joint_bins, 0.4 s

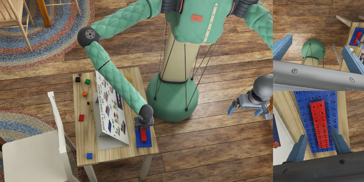R joints 92 54 -121 105 -97 61 -137, 725 -342 72, 0 0 -100, -16 99 0, 53. L joints 87 26 -63 89 86 -116 61, 837 77 524, 0 0 -100, 0 -100 0, 110. Torso joints 746. Base. Camera 1369 -427 1467, -55 2 -84, -3 100 5

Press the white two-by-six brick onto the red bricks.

137 161 115 170 106 131 114 124 128 128 128 127 128 128 127 255 127 128 128 128
